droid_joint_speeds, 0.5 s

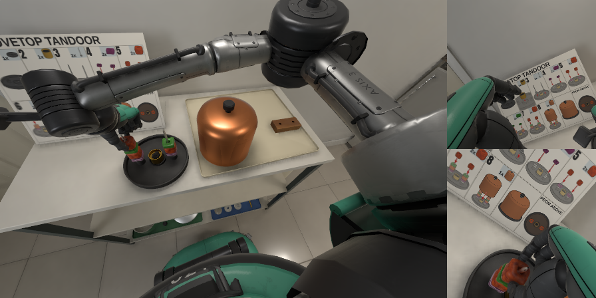R joints 108 7 -98 102 59 -87 105, 463 114 119, 1 5 -100, 99 -10 0, 17, tips 15 25 124, 15 69 125, 7 45 63, -10 42 56, -22 42 51. L joints 105 104 -53 139 96 -65 45, 396 271 365, 34 -25 -91, -94 0 -35, 96, tips 15 12 123, 21 -106 124, 4 -106 125, -13 -107 122, -28 -104 102. Torso joints 207. Base. Camera 147 -28 444, 53 -24 -81, -34 -94 6

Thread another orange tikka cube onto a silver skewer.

[-0.01, -0.01, -0.01, -0.01, -0.01, 0.00, 0.00, 0.82, -0.002, -0.022, 0.004, -0.002, 0.020, 0.004, 0.000, 0.000, 0.000, 0.000, 0.000, 0.000, 0.000, 0.000, 0.000, 0.00, 0.00, 0.00, 0.00, 0.00, 0.00, 0.00, 0.00, 0.000, 0.000, 0.000, 0.000, 0.000, 0.000, 0.000, 0.000, 0.000, 0.000, 0.000, 0.000, 0.000, 0.000, 0.000, 0.000, 0.000, 0.000, 0.000]
